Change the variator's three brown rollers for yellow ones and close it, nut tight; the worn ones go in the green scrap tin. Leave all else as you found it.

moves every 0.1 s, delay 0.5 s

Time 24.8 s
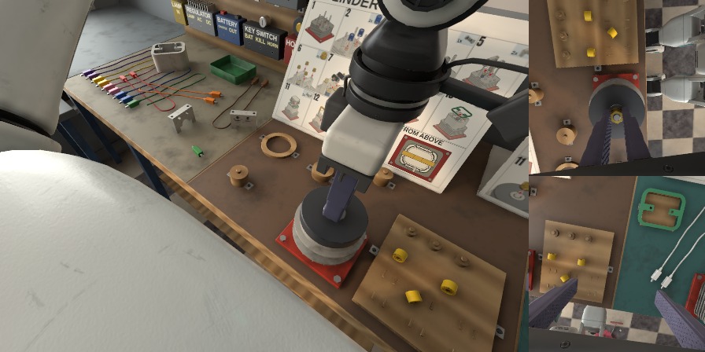C550 R585569259500600500578500438128e615502190 L526576297500600500462500408018e460498332

L499501500501442500500e499482486
L499501500501441500500
L499501500500441500500e500480483
L499501500500442500500
L499501500501444500500
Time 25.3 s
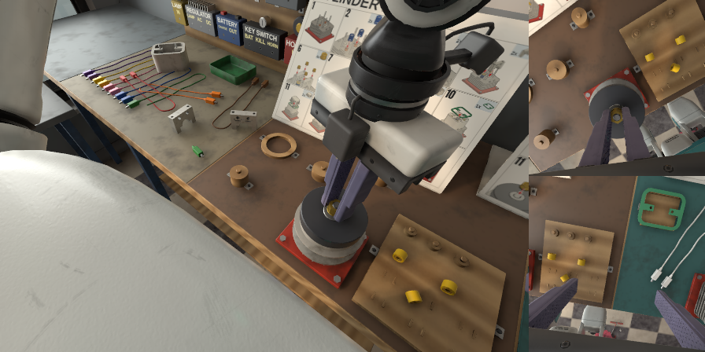C550 R585569259500600500578500438128e615502190 L526575297500600500557500418018e459491328

L499501500501449500513e502483481
L499501500500466500500
L499501500500483500500
hold
hold
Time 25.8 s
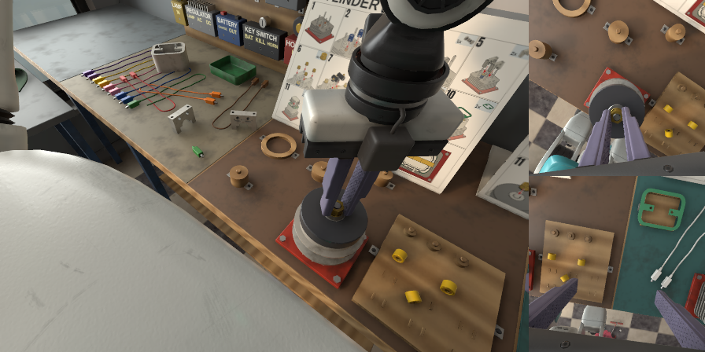C550 R585569259500600500578500438128e615503190 L526576297500600500597500524018e459480318

L501500500
hold
hold
hold
L500500500500519500500
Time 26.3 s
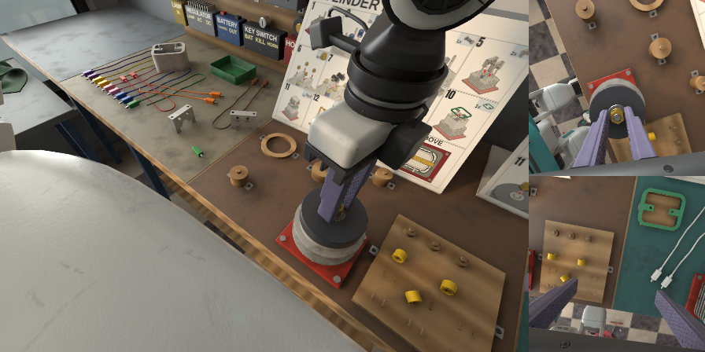C550 R585569259500600500578500438128e615502190 L525576297500600500578500563031e460477314

L500500500500538500500e499511513
L500500500500550500500
L500500500500556500500
L500500500500559500500e500519517
L500500501500559500500
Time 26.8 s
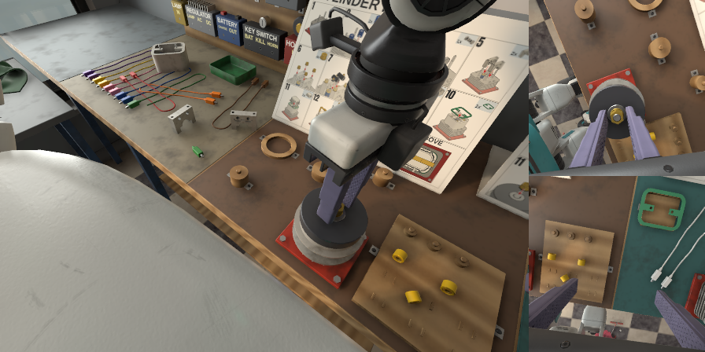C550 R585569259500600500578500438128e615502190 L526576297500600500584500554031e459478316

L500500500501559500500e501517513
L500501500501559500500
L500500500500559501500e502516511
L500500500500559501500
L500500500500559500500e502516510
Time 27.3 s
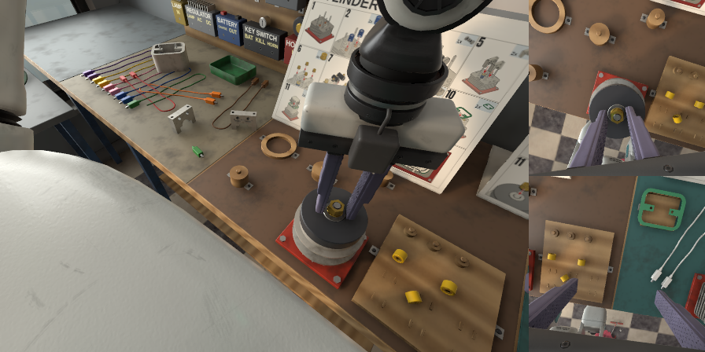C550 R585569259500600500578500438128e615503190 L526576297500600500589500455031e459487325

L500500500500559500500
L500500500500559500500e503514507
L500500500500559500500
L500500500500559500500
L500501500501559500500e504514506
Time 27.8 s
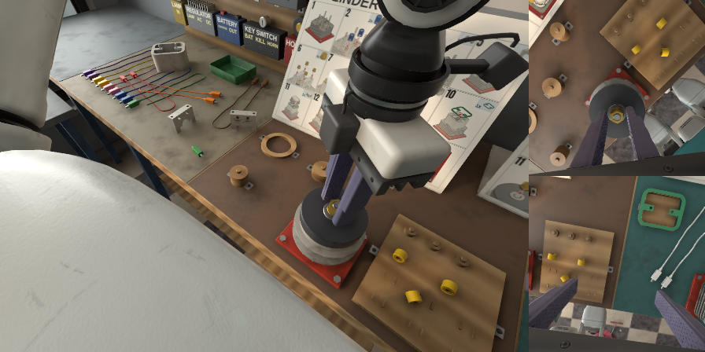C550 R585569259500600500578500438128e615502190 L526576297500600500499500400031e460497331

L501500500501559500500
L500500500500559500500e503511504
L500500500500559500500
L500500500500559500500
L500500500500559501500e503511503
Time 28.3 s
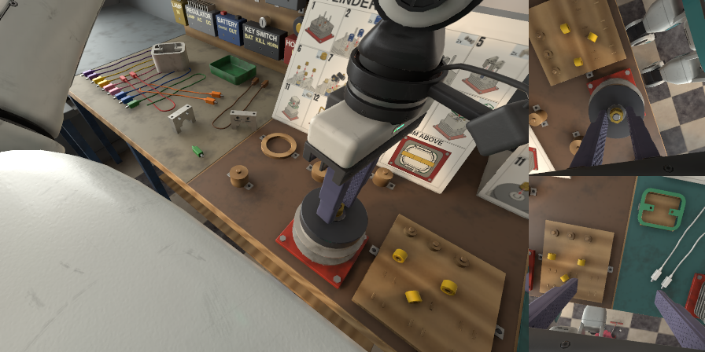C550 R585569259500600500578500438128e615502190 L526576297500600500410500456031e461505335

L500500500501558500500
L500500500500556500500
L500500500500551500478e502510503
L500501500500535500500
L500500500500517500500
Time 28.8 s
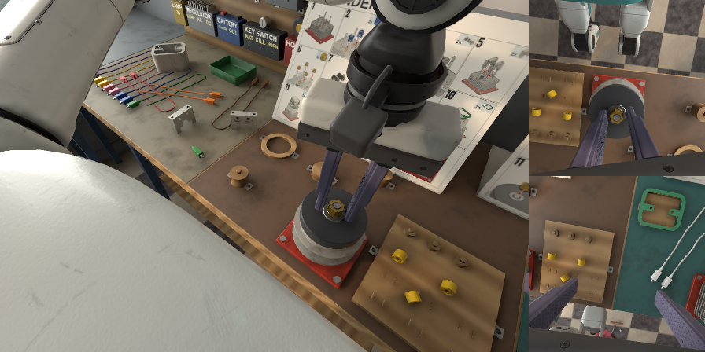C550 R585569259500600500578500438128e615503190 L526576297500600500421500561031e463512338

L500500500500506500500
hold
hold
hold
hold
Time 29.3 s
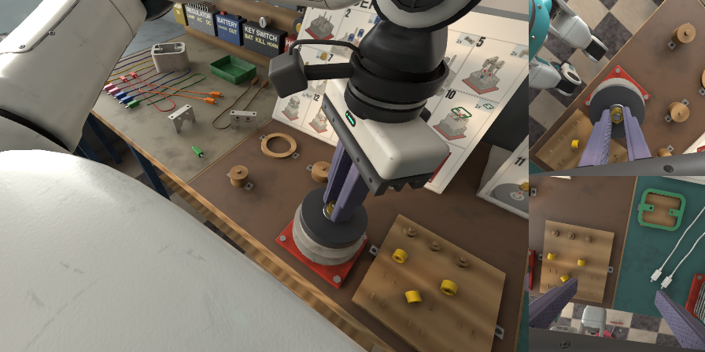C550 R585569259500600500578500438128e615502190 L526576297500600500484500599018e464516339

L500500500500481500500
L500500500500461500500e498491498
L500500500500449500500
L500500500500444500500e497488497
L500500500500442500500
L500500500500441500500e496487496
L500500500500441500500
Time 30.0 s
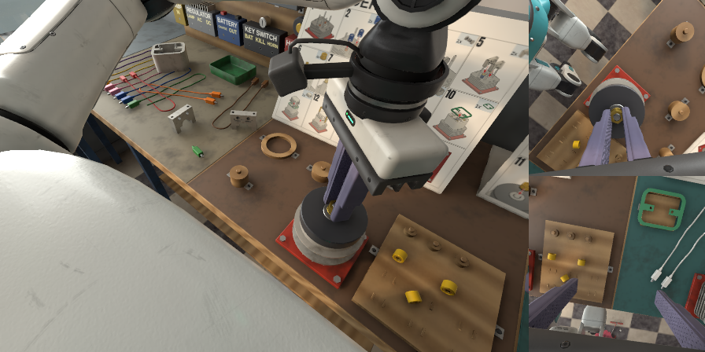C550 R585569259500600500578500438128e615502190 L526576297500600500466500594018e463515339

L500500500500441500500e496485495
L500500500500441499500
L500500500500441500500
L500500500500441500500e497486494
L500500500500441499500
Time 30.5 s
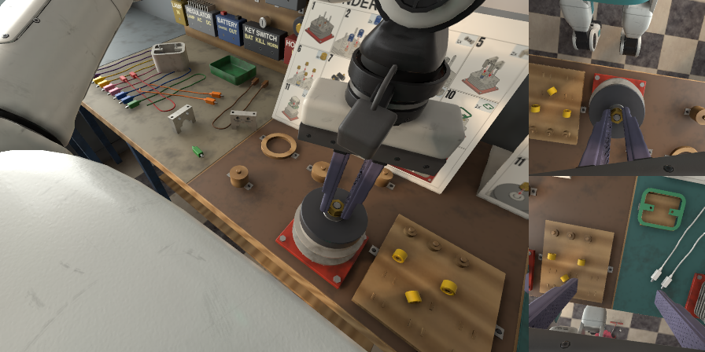C550 R585569259500600500578500438128e615502190 L526575297500600500404500527018e462509337

L500501500500441499500e496484492
L500501500500441500500
L500501500500441500500e498484491
L500501500500441500500
L500501500500441500500e498483489
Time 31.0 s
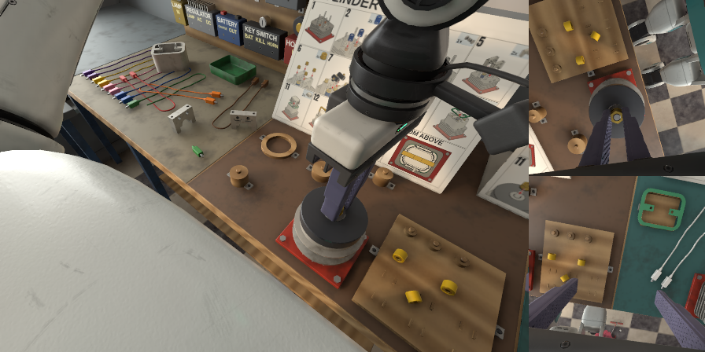C550 R585569259500600500578500438128e615502190 L526575297500600500433500426018e461502334

L500501500500441500500
L500501500501441500500e499482487
L499501500500441500500
L499501500500441500500e499481484
L499501500501442500500
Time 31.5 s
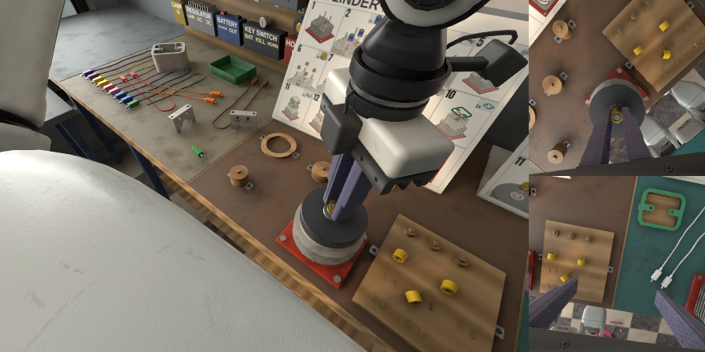C550 R585569259500600500578500438128e615502190 L526575297500600500546500411018e459492328

L499501500501444500500e501481481
L499501500500449500513
L499501500500465500500
L499501500501483500500
L499501500500494500500
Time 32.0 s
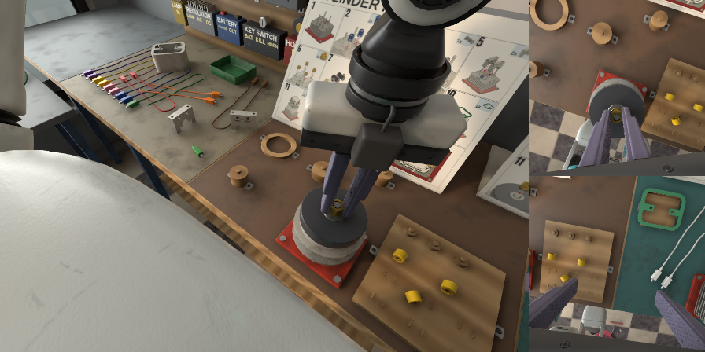C550 R585569259500600500578500438128e615502190 L526575297500600500600500502018e459482320

L500501500500499500500
hold
hold
hold
hold
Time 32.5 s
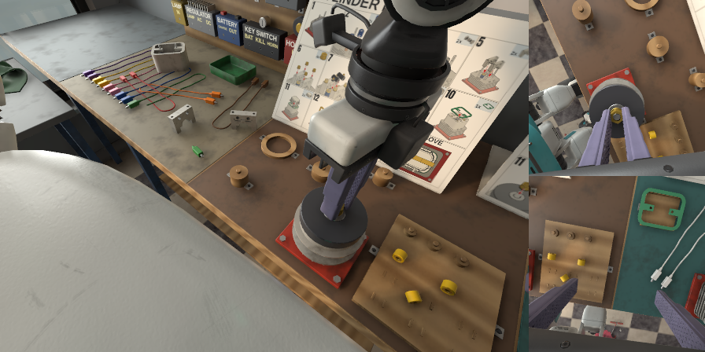C550 R585569259500600500578500438128e615502190 L526575297500600500579500561022e459477315

L500500500500519500500e500504505
L500500500500539500500
L500500500500550500500
L500500501500556500500e499518517
L500500500500558500500
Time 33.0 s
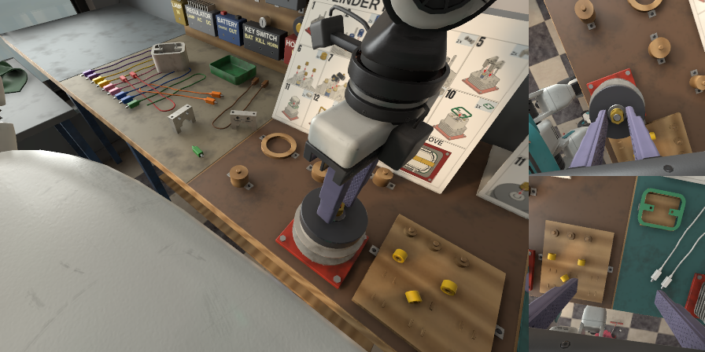C550 R585569259500600500578500438128e615502190 L526575297500600500578500562031e459477315

L500500500500559500500
L500500500500559501500e502517514
L500500500500559501500
L501500500500559500500e502516511
L500500500500559500500
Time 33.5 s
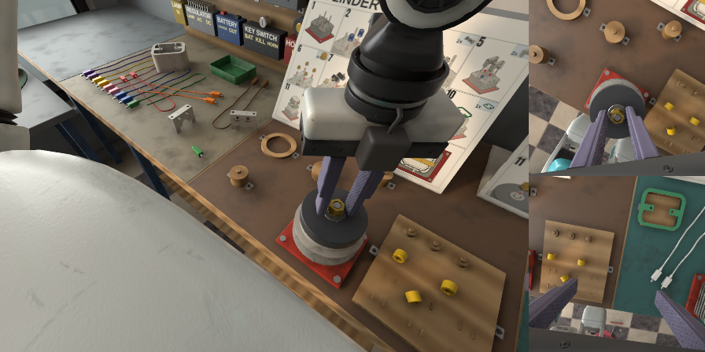C550 R585569259500600500578500438128e615502190 L526575297500600500597500476031e459486324

L499500500500559500500e502515509
L500500500500559500500
L500500500500559500500e503514507
L500501500500559500500
L500500500501559500500
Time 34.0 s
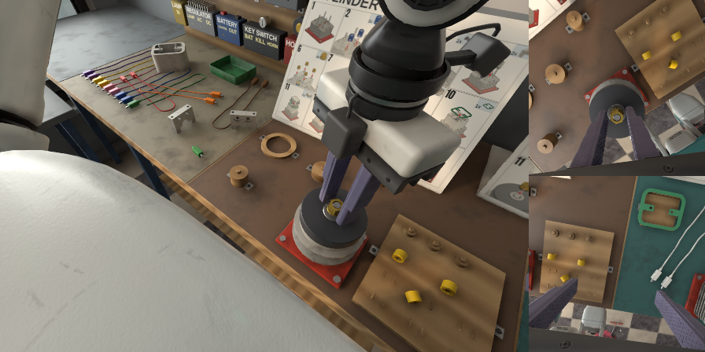C550 R585569259500600500578500438128e615502190 L526575297500600500521500402031e460495331

L500500500501559500500e503512505
L500500500500559500500
L500500500500559500500
L500500501500559500500e503512504
L500501500500559500500
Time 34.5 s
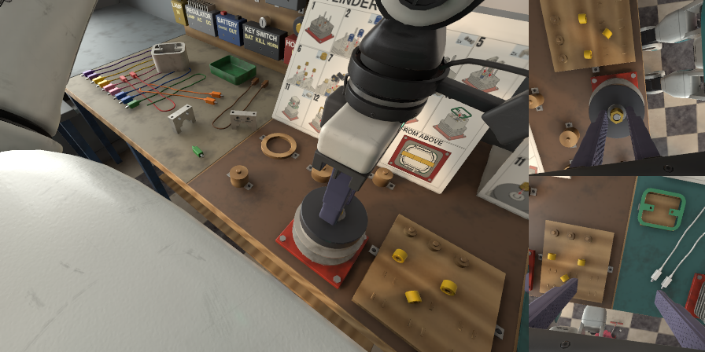C550 R585569259500600500578500438128e615503190 L526575297500600500422500438031e461504335

L500500500500559500500
L500500500500558500500e504510502
L500500500500556500500
L500500500501551500478
L500501500500535500500
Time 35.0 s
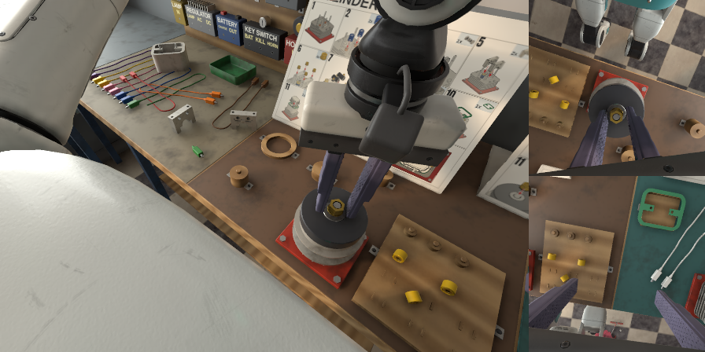C550 R585569259500600500578500438128e615502190 L526575297500600500409500542031e462511338

L500500500500517500500
L500500500500506500500
hold
hold
hold
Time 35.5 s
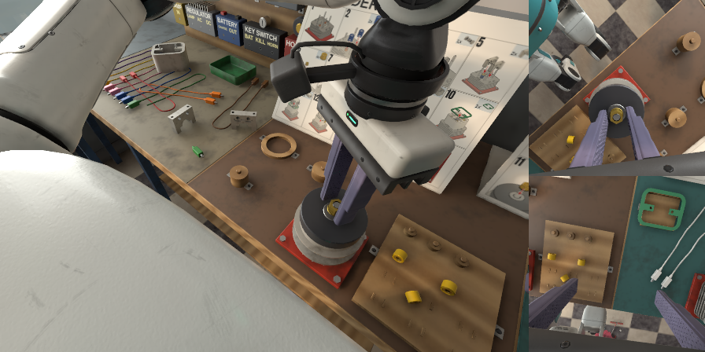C550 R585569259500600500578500438128e615502190 L526576297500600500480500598019e464517339

hold
L500500500500481500500e499493498
L500500500500461500500
L500500500500449500500
L500500500500444500500e496487497
L500500501500442500500
L500500501500441500500
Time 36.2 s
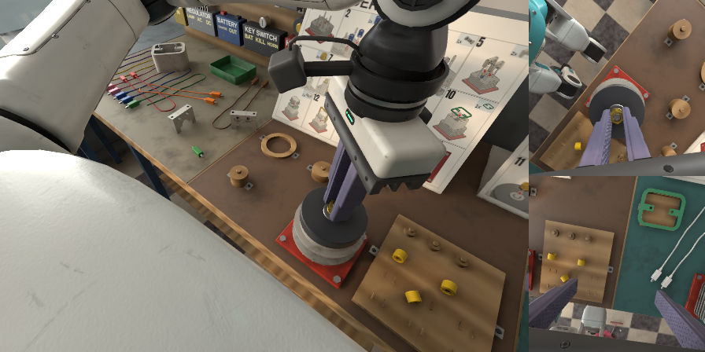C550 R585569259500600500578500438128e615502190 L526576297500600500482500598018e464516339

L500500501500441500500e497486495
L500500501500441500500
L500500501500441500500
L500500501500441500500e497485494
L500500501500441500500
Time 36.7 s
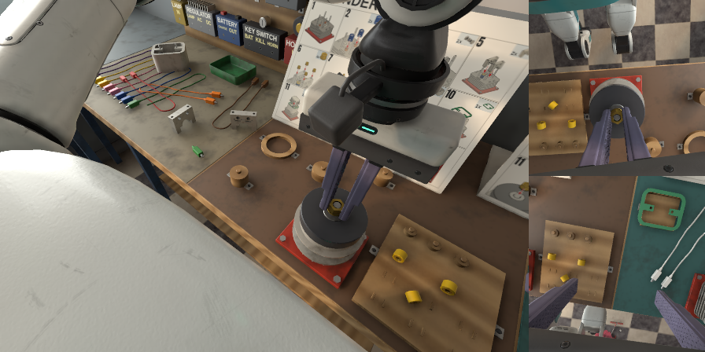C550 R585569259500600500578500438128e615502190 L526575297500600500408500539018e462510338

L500500501500441500500
L499500500500441500500e497484492
L499500500500441500500
L499500500500441500500e497483491
L499500500500441500500
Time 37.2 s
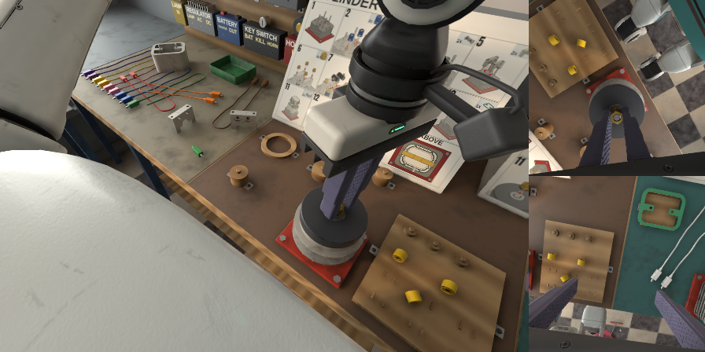C550 R585569259500600500578500438128e615502190 L526575297500600500424500435018e461502334

L499500500500441500500e498482489
L499500500500441500500
L499500500500441500500
L499500500500441500500e499481484
L499500500501441500500
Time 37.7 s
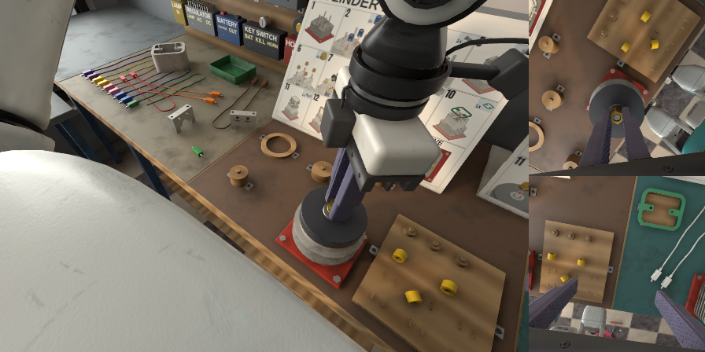C550 R585569259500600500578500438128e615502190 L526575297500600500525500403018e460494330

L499500500501441500500
L499500500500443500500e501482482
L499500500500449500513
L499500500501466500500
L500500500500483500500
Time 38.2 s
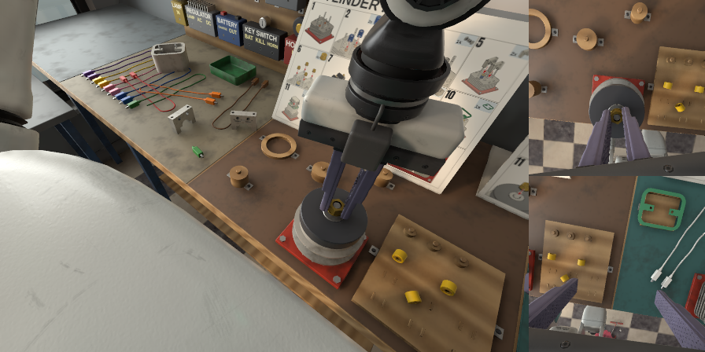C550 R585569259500600500578500438128e615503190 L526575297500600500598500479018e459484322

L500500500500494500500
hold
L500500500
hold
hold
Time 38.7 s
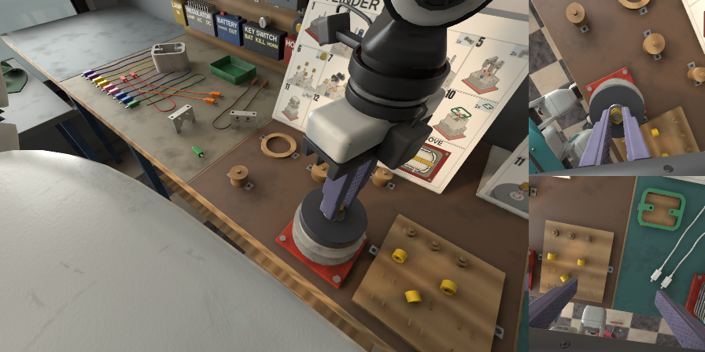C550 R585569259500600500578500438128e615502190 L526575297500600500580500560018e459478316

hold
L500500500500519500500e500504505
L500500500500539500500
L500500500500550500500
L500501500500555500500e500518517
L500500500500558500500
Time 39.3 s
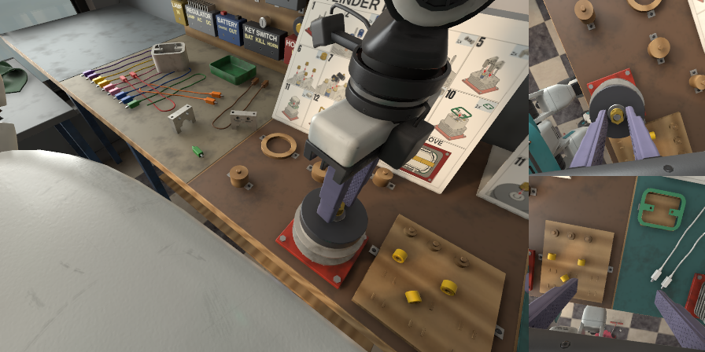C550 R585569259500600500578500438128e615502190 L526575297500600500579500562031e459478315

L500500500500559501500e501518515
L500500500500559501500
L500500500500559500500e501517512
L500500500500559500500
L500500500500559500500e502516510
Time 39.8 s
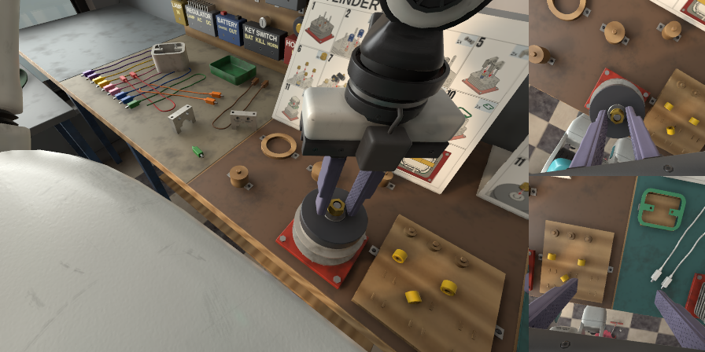C550 R585569259500600500578500438128e615503190 L526575297500600500597500475031e459486324

L501500500500559500500
L500500500500559500500e503515508
L500500500500559501500
L500500500500559500500e503514507
L500501500500559500500
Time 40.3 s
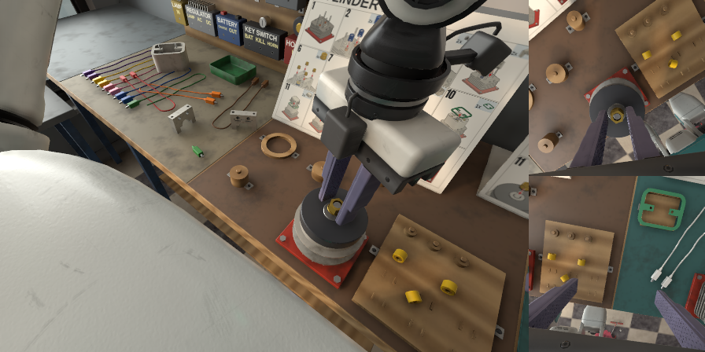C550 R585569259500600500578500438128e615502190 L526575297500600500521500402031e459496331

L500500500500559500500
L500500500500559500500e503512504
L500500500500559500500
L500500500500559500500
L500500500500559500500e503512504
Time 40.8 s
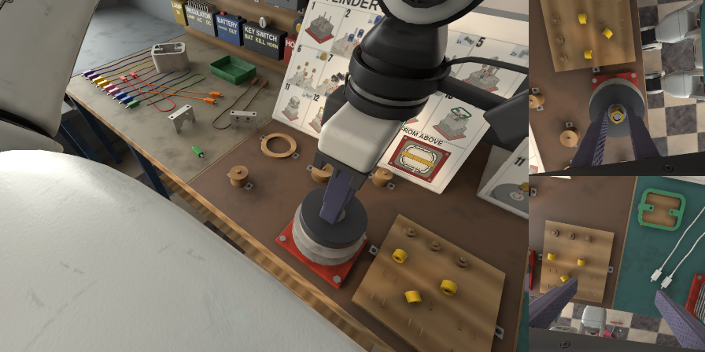C550 R585569259500600500578500438128e615503190 L526575297500600500422500438031e461504335

L500500500500559500500
L500500500500559500500e503511503
L500501500500557500500
L500500500500551500478
L500500500500534500500
